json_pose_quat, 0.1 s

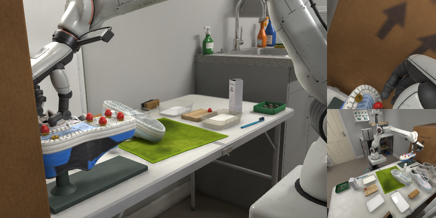R 549 450 862, 1 3 -100, 7 100 3, 9, tips 24 45 154, 25 88 156, 9 62 105, -14 57 94, -30 55 84. Base. Camera -112 767 1072, 66 -71 -24, -74 -67 -3
{"arm": {"position": [0.549, 0.450, 0.862], "rotation": [0.005, 0.036, 0.999, 0.013], "gripper": 0.009, "thumb": [0.024, 0.045, 0.154], "index": [0.025, 0.088, 0.156], "middle": [0.009, 0.062, 0.105], "ring": [-0.014, 0.057, 0.094], "little": [-0.030, 0.055, 0.084]}, "base": [0.000, 0.000, 0.000]}

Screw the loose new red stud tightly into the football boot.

{"arm": {"position": [0.549, 0.452, 0.860], "rotation": [-0.004, -0.139, 0.990, 0.015], "thumb": [0.025, 0.045, 0.154], "middle": [0.009, 0.062, 0.106], "ring": [-0.014, 0.057, 0.093], "little": [-0.030, 0.056, 0.084]}}
